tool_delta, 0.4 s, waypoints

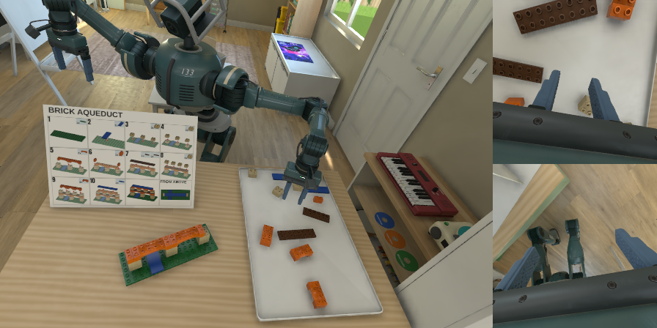R -490 451 856, 0 100 0, -90 0 43, 110. L 267 646 589, -4 99 -11, -96 -1 27, 42. Base. Camera 1526, 11 66 74, 99 -17 0

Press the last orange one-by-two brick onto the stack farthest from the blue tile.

R500500500 L397397517502486475500 B500500500
